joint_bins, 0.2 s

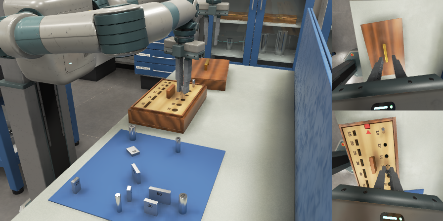R joints 99 17 -91 107 -81 89 15, 526 4 96, 0 0 -100, 96 -28 0, 15. L joints 112 65 -97 109 -77 99 -39, 531 403 164, 0 0 -100, 99 11 0, 32. Torso joints 637. Base. Camera 788 -891 484, -30 84 -45, 94 34 0

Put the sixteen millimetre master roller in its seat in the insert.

127 128 127 128 127 127 128 0 128 128 128 128 128 128 128 63 128 128 128 128
